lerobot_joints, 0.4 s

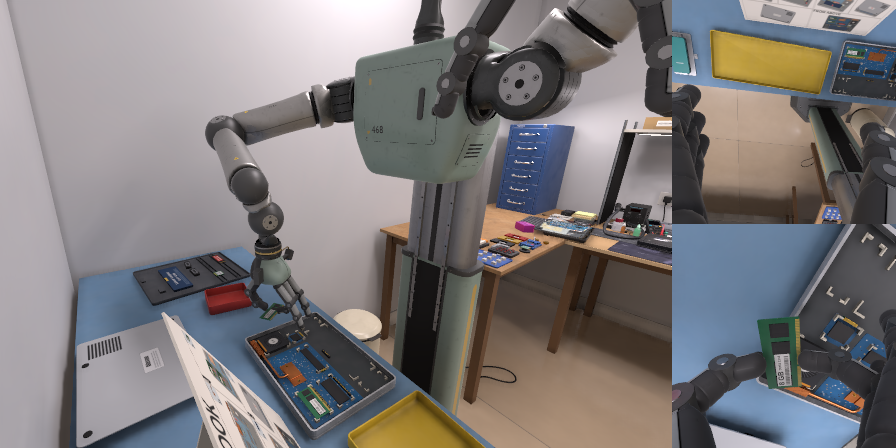R joints 72 33 -106 112 -71 -21 45, 378 -132 64, -4 1 -100, -52 85 2, 23, tips 0 -23 129, 23 82 143, 0 18 131, -23 83 143. L joints -5 138 21 117 -74 47 -134, 412 363 513, 0 0 -100, 0 -100 0, 126, tips 0 76 145, 23 -74 147, 0 -74 147, -23 -74 147. Torso joints 852. Base. Camera 690 464 482, -62 -73 -28, -77 64 3
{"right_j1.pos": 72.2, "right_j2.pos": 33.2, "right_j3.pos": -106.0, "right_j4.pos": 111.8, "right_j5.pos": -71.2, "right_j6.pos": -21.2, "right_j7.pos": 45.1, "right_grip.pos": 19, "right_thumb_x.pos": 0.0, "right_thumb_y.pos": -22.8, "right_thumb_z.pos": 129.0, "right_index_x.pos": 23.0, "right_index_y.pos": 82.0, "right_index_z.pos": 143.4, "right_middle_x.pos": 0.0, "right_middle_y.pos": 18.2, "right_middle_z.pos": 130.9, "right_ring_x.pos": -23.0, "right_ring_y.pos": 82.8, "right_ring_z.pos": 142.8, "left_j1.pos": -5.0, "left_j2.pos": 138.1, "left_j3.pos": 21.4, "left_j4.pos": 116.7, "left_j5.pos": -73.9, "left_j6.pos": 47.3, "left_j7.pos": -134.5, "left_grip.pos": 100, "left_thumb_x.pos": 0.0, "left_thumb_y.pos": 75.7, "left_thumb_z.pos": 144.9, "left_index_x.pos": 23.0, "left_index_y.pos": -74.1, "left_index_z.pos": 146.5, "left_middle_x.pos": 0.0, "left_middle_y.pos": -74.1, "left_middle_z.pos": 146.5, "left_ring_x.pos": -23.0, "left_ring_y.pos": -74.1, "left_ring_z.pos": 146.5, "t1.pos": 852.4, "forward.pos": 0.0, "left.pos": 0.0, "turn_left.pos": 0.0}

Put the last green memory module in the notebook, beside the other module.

{"right_j1.pos": 76.2, "right_j2.pos": 9.1, "right_j3.pos": -110.4, "right_j4.pos": 98.7, "right_j5.pos": -69.5, "right_j6.pos": -13.8, "right_j7.pos": 25.8, "right_grip.pos": 7, "right_thumb_x.pos": 0.0, "right_thumb_y.pos": -19.0, "right_thumb_z.pos": 127.5, "right_index_x.pos": 23.0, "right_index_y.pos": 82.3, "right_index_z.pos": 143.2, "right_middle_x.pos": 0.0, "right_middle_y.pos": 13.3, "right_middle_z.pos": 128.4, "right_ring_x.pos": -23.0, "right_ring_y.pos": 82.5, "right_ring_z.pos": 143.0, "left_j1.pos": -4.9, "left_j2.pos": 138.1, "left_j3.pos": 21.4, "left_j4.pos": 116.7, "left_j5.pos": -73.9, "left_j6.pos": 47.3, "left_j7.pos": -134.5, "left_grip.pos": 100, "left_thumb_x.pos": 0.0, "left_thumb_y.pos": 75.7, "left_thumb_z.pos": 144.9, "left_index_x.pos": 23.0, "left_index_y.pos": -74.1, "left_index_z.pos": 146.5, "left_middle_x.pos": 0.0, "left_middle_y.pos": -74.1, "left_middle_z.pos": 146.5, "left_ring_x.pos": -23.0, "left_ring_y.pos": -74.1, "left_ring_z.pos": 146.5, "t1.pos": 852.0, "forward.pos": -0.1, "left.pos": 0.1, "turn_left.pos": 0.0}
